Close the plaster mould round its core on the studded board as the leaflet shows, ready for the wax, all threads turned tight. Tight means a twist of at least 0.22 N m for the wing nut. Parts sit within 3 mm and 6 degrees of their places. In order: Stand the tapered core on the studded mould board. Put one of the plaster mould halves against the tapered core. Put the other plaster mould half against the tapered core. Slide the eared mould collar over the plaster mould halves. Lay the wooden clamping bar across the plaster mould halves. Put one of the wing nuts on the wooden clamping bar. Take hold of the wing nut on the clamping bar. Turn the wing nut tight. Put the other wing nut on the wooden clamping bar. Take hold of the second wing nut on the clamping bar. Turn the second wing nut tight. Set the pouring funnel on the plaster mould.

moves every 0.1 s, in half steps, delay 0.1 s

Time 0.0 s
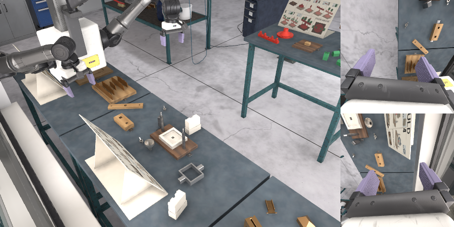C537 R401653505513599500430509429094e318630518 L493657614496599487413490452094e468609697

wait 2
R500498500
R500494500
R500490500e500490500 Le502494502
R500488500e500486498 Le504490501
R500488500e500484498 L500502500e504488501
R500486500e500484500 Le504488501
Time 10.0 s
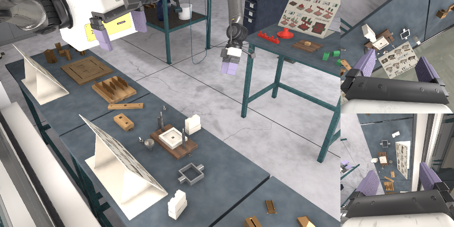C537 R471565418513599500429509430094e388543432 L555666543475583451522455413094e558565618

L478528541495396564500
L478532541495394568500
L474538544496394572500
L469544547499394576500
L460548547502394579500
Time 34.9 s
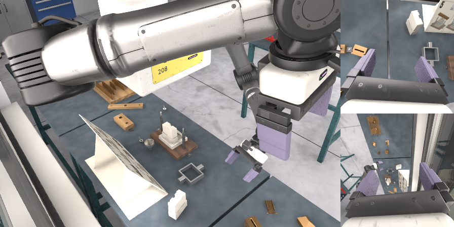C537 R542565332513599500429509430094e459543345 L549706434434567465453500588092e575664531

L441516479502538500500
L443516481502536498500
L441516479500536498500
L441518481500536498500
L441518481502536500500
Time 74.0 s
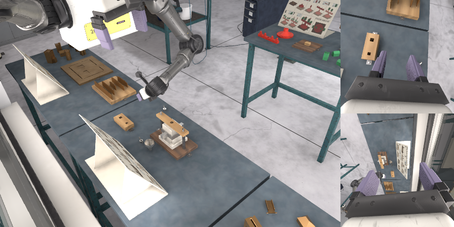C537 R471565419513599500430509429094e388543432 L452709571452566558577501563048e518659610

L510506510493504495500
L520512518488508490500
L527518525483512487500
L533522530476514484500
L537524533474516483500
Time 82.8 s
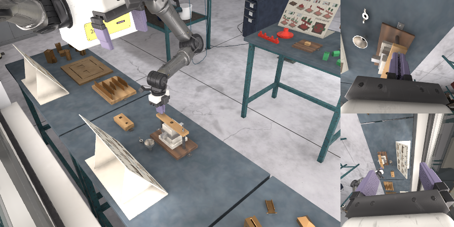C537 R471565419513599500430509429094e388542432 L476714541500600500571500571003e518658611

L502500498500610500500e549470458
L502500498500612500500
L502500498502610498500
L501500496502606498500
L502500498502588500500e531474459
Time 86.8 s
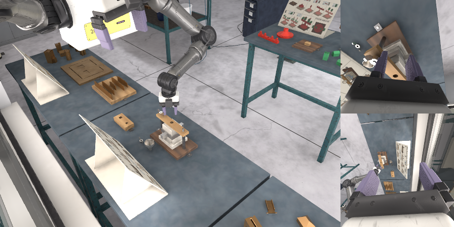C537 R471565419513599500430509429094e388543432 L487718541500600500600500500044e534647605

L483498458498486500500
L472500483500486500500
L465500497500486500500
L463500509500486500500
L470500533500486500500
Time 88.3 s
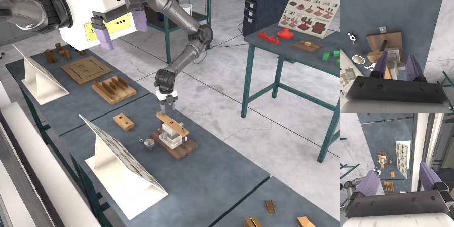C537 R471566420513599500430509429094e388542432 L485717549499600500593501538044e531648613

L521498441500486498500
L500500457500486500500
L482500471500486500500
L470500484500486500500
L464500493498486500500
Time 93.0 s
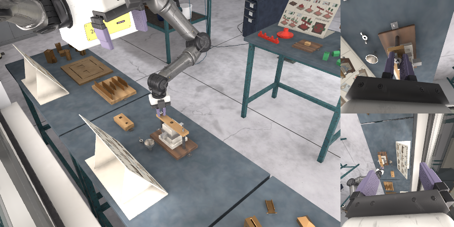C537 R471565419513599500430509429094e388542432 L476717541500600499597500524016e527654603

L495498505502518500500
L495498505502518500500
L498500502500496500500
hold
hold
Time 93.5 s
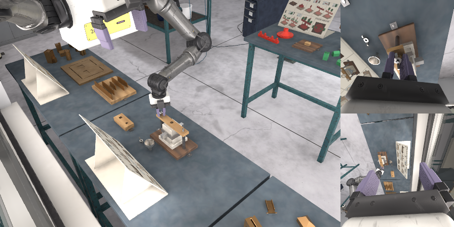C537 R471565419513599500430509429094e388542432 L476717541500600499598500518016e528653602

L498500502
hold
L498500502500498500534
hold
hold
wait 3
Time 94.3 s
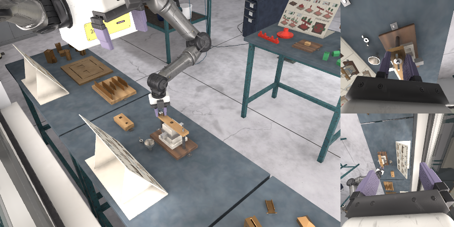C537 R471565419513599500430509429094e388543432 L475717541500600499598500519035e527653602

hold
hold
hold
hold
L500490500
L500478500
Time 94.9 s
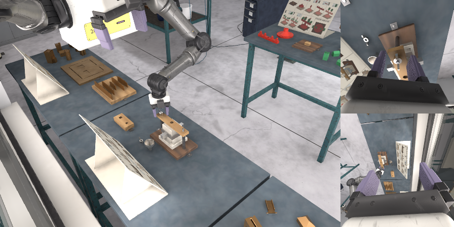C537 R471565419513599500430509429094e388542432 L476717541500600499598500519050e527653602

L497460496500498500500
L489448494500496500474
L471458486500490500500
L453482477502484500500
L436518468502480500500e449540459
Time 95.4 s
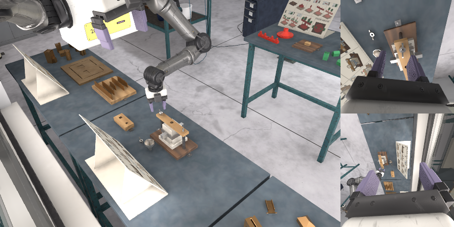C537 R471565419513599500430509429094e388542432 L471707539500600499597500525050e527654601

L430550465500478500500e435546460
L430570465500476502500e426546468
L435580470500476502500e425540474
L448580476500476500500e433532481
L460578482500478500500e440526486
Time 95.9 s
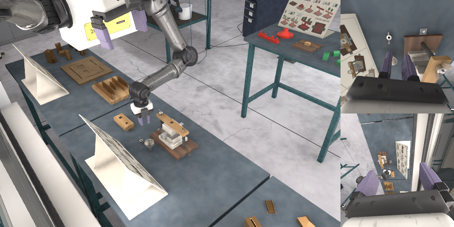C537 R471565419513599500430509429094e388542432 L453723530500600500589500545024e509665591

L475560487500484500500e460516492
L486536493498492500500
L495516497498496500500
L498506500
hold
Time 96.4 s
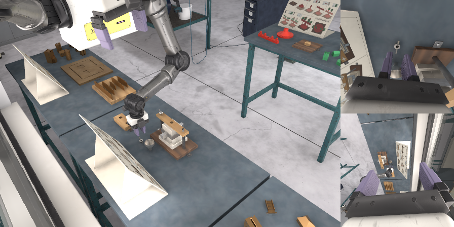C537 R471565419513599500430509429094e388542432 L448735527500600500584500555024e499669588

hold
hold
hold
L500514500
L500532500
L498548502
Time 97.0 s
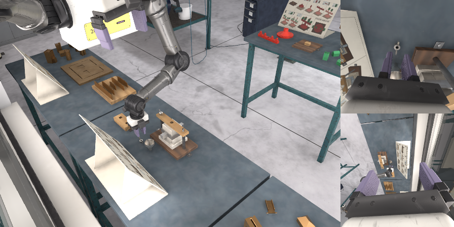C537 R471565419513599500430509429094e388542432 L448737527500600500584500555024e499670588

L500554502
L500542500500502500500
L500524498
L500510500
hold
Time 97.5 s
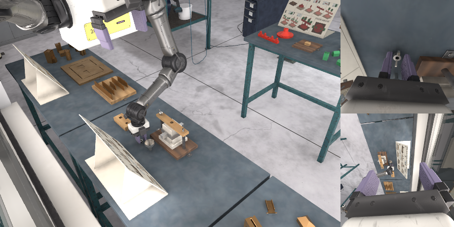C537 R471565419513599500430509429094e388542432 L448747527500600500584500554024e495671587

hold
L500500500500500500476
hold
hold
hold
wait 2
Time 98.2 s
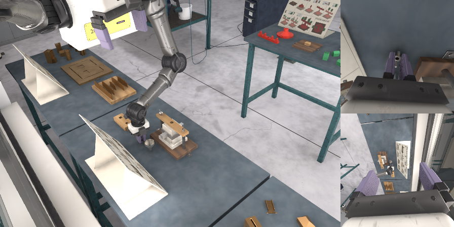C537 R471565419513599500430509429094e388542432 L448747527500600500584500554009e495671587

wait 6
L500500502
hold
hold
hold
L500494500
L502484500500502500500
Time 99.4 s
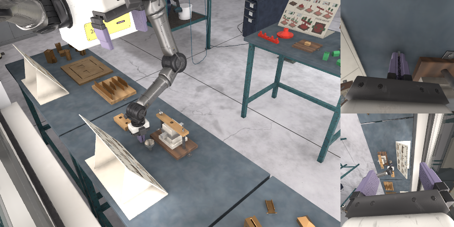C537 R471565419513599500430509429094e388542432 L448747527500600500584500554003e495671587

L507466496500510500500
L517454494500518500500e537488491
L528446488500526500500
L538442486500532500500
L545444483502536500500
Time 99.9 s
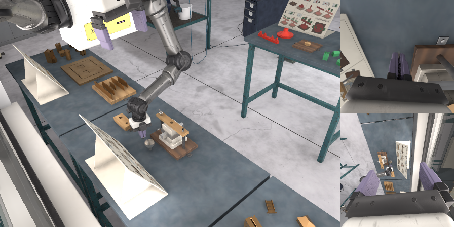C537 R471565419513599500430509429094e388543432 L452738526500600500590500543003e502668586

L551448481502538500500
L553452481500538500500
L554454483500536500500
L555454481502536500500
L557456478500536500500e557456478
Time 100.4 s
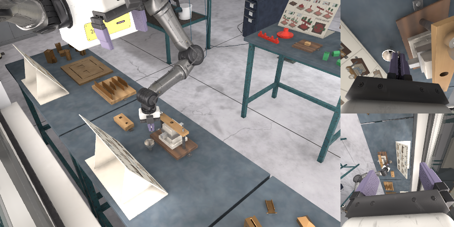C537 R471565419513599500430509429094e388543432 L466723522500600500600500509003e518660582

L559458478500536500500
L561460480500538500500
L561462478500538500500
L561464478502536500500
L563466477502536500500
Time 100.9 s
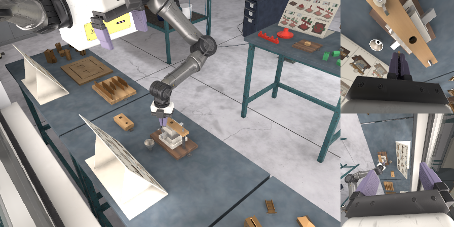C537 R471565419513599500430509429094e388543432 L482712516500600500596500473003e532648578

L565470477500536498500
L563482479500536498500
L555496481500534500500
L544512485500526500500
L531520490500518500500
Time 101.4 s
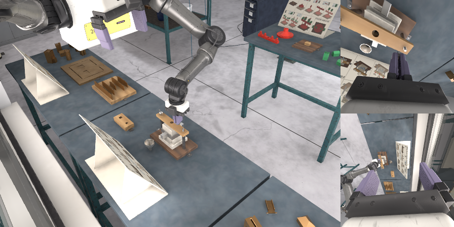C537 R471565419513599500430509429094e388543432 L499706510500600500582500443003e541637576

L513520495500510500500
L504514499
hold
L500502500500500500500
hold
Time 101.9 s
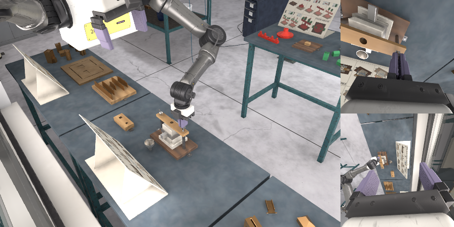C537 R471565419513599500430509429094e388543432 L503710509500600500576500436003e542637576

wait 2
L498502500
L498504498500500502500
L498508498
L500510500
L500512500
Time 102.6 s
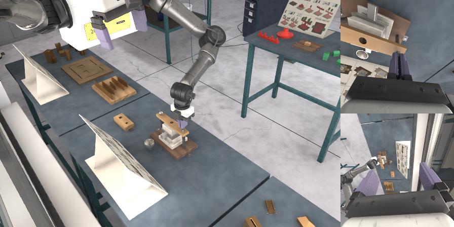C537 R471565419513599500430509429094e388543432 L502711508500600500576501435003e541637575

L500512500
L500510500
L500510500
L500508502
L500500500
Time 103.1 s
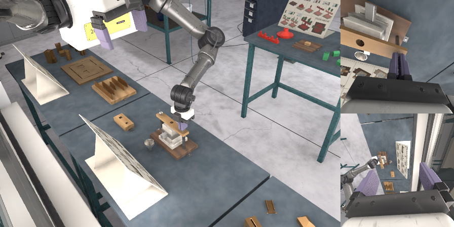C537 R471565419513599500430509429094e388543432 L502714508499600500576501435003e540639575

hold
hold
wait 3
L500500502500524500500
L500500502500550500500
L500500502500578500500
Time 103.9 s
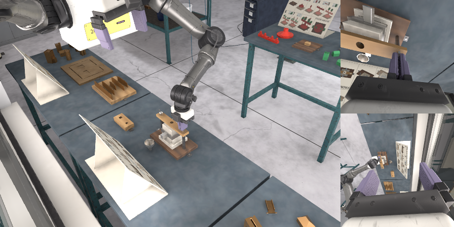C537 R471565419513599500430509429094e388543432 L502714508499600500568501426003e540638575

L500500502500600500500
L500500502500608500500
L500502500500610500500
L500502500500610500500e514464469
L500502500500606500500
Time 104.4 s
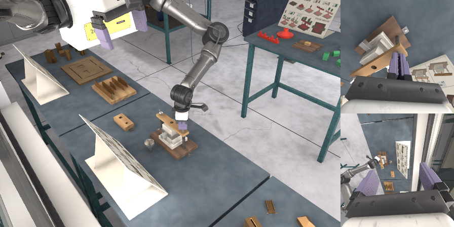C537 R471565419513599500430509429094e388542432 L502714509499600500479500402003e544631569

L500500500500588500500
L500502498500562500540
L500500498500534500540
L500500498498512500540
L500500500500500500538
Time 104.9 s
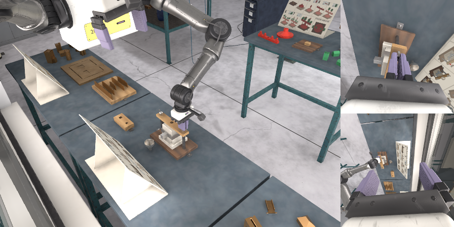C537 R471565419513599500430509429094e388543433 L502714508499600500427500431010e546625563

L500500502500498500500
hold
hold
hold
L499502504
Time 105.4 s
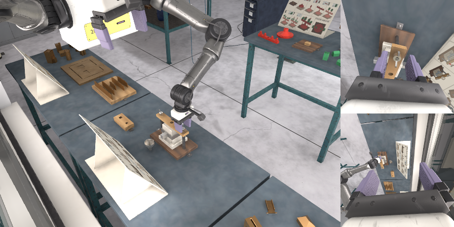C537 R471565419513599500430509429094e388543432 L502714509499600500428499431044e546625564

L487502527500494500500
L477502549500488500500
L486504552500486500500
L504504540500486500500
L518504529500486500500
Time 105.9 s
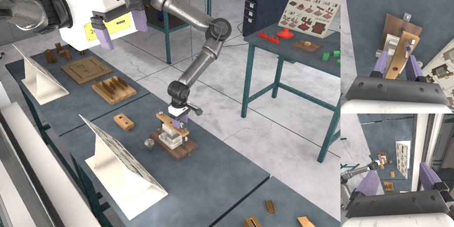C537 R471565419513599500430509429094e388543433 L500715518499600500434499425044e547626569

L528504519502488500500
L541506502502486500500
L549504480500486500500
L550504465500486500500
L549504461500486500500
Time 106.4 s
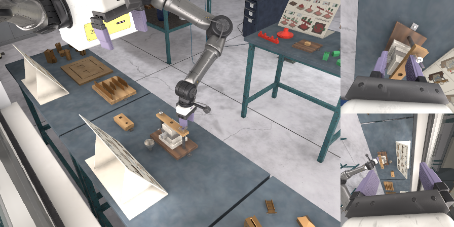C537 R471565419513599500430509429094e388543433 L509716518499600500444500417044e549625575

L527502462500486500500
L501502465500486500500
L481502467500486500500
L473504477500486498500
L456504495498486498500e487512484
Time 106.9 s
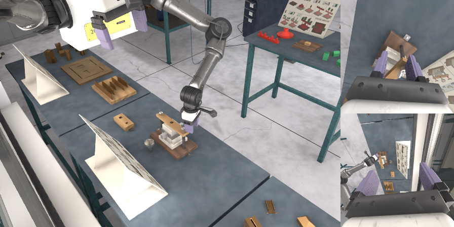C537 R471565419513599500430509429094e388543433 L512717509499600501455500411044e547626570

L439504512498486500500
L433504524500486502500
L435502531500486502500
L462500534500488500500
L487500535500488500500
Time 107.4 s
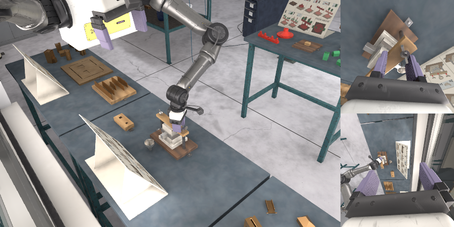C537 R471565419513599500430509429094e388543432 L497717514499600500467499405044e544631568

L503502536500486500500
L517500531502486500500
L538500517502486500500
L553500501500486500500
L563500489500486500500
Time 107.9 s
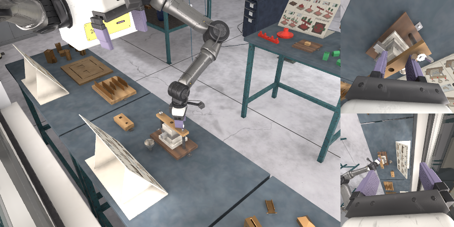C537 R471565419513599500430509429094e388542432 L501717520499600500480500402044e545631576

L562500483500486500500
L540500476500486500500
L514500469500486500500
L495500464500486500500
L483498467500486500500
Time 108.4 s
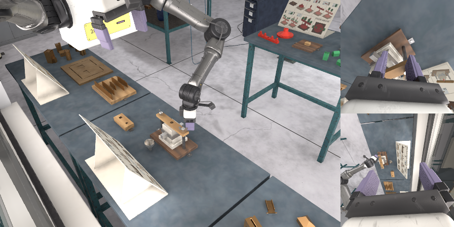C537 R471565419513599500430509429094e388542432 L511718515499600501493500400043e547629576

L462498475498486498500
L442498485498486498500
L430500496500486500500
L429500502500486502500
L452500516500486500500
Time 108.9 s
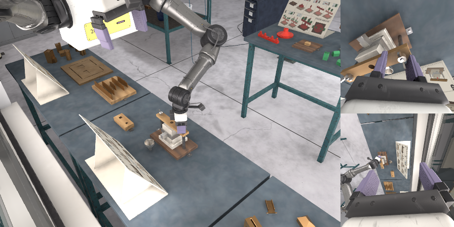C537 R471565419513599500430509429094e388542432 L498717510500600500506500400044e542634571

L473500528500488500500e498508513
L489502535500488500500e506502521
L501500535500486502500
L527500531500486502500
L549502523500486500500
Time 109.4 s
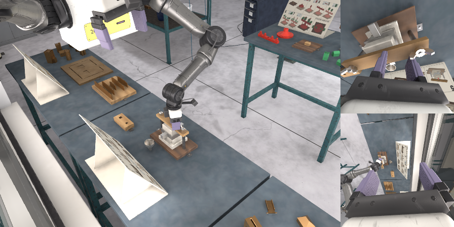C537 R471565419513599500430509429094e388543432 L494717518499600500519500402044e541637574

L560502514500486500500
L561500510500486500500
L546500495500486500500
L526500478500486500500
L511500465500486498500
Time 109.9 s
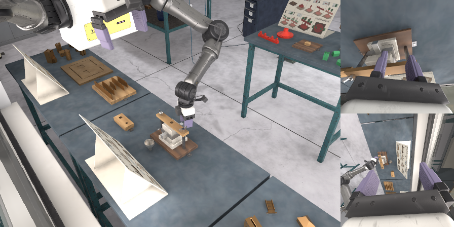C537 R471565419513599500430509429094e388543432 L507717520499600500532500405044e545633582

L498498462500486498500
L476498462500486500500
L452498465500486500500
L438500468498486500500
L433500473498488500500
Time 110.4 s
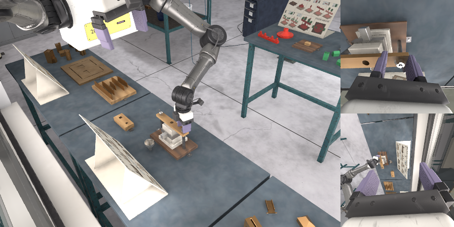C537 R472565419513599500430509429094e388543432 L502717510499600500544501410044e542636575

L450500494500488500500
L466500513500486500500e489510498
L477500527500486500500
L486500533500486500500
L512502538500486500500
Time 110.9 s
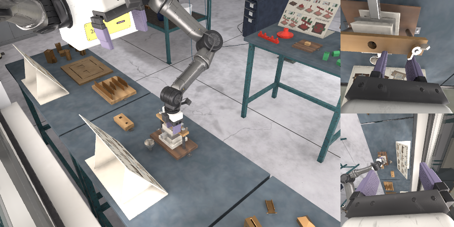C537 R471565419513599500430509429094e388542432 L491717511499600500555500417044e537641572

L537502542500486500500
L549500539500486500500
L552500534502486500500
L543500512500486500500
L533500489500486500500
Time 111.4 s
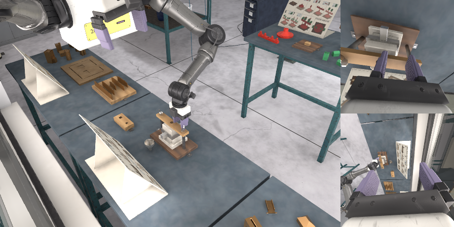C537 R471565419513599500430509429094e388542432 L501717521500600500566500425044e542638583

L523500475500486500500
L514500467500486500500
L491500457500486500500
L472498451500488500460
L480498461500492500460
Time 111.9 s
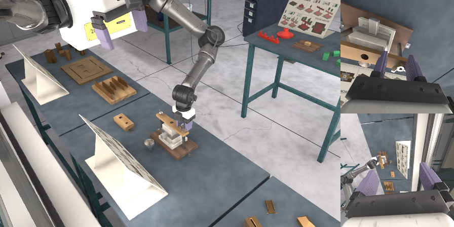C537 R471565419513599500430509429094e388542432 L503718513499600501575501434044e541639580

L499498476498498500460
L509500492498500500460
L505500497500500500467
hold
hold
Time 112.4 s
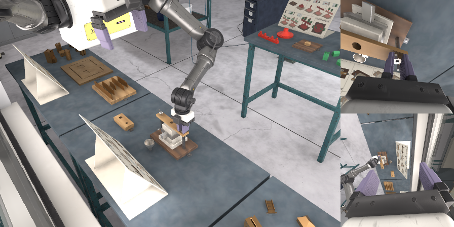C537 R471565419513599500430509429094e388542432 L502717508499600500576501436017e539640575

hold
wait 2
L498500502500516500500
L498500502500532500500
L498500502500536500500e510486488
L498500502500536500500
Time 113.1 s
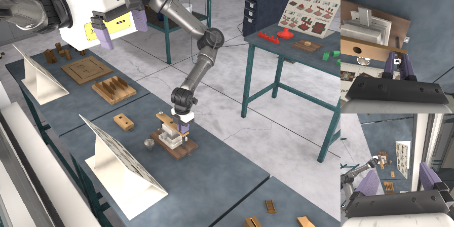C537 R471565419513599500430509429094e388542432 L502717508499600500566501425016e539639575

L498500502500536500500
L498500502500536500500
L498500502500536500500
L498500502500538500500
L498500500500538500500
